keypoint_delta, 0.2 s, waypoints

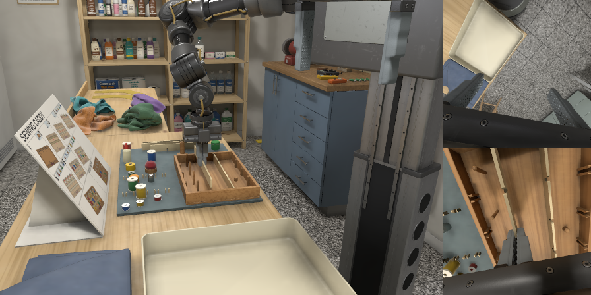R -56 431 1079, 0 100 0, 97 0 23, 3. L 144 59 457, 0 100 0, 60 0 -80, 110. Base. Camera 505, 0 34 94, 100 -1 0

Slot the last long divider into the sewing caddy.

R500499500504501502495501500 L500500500 B500500500
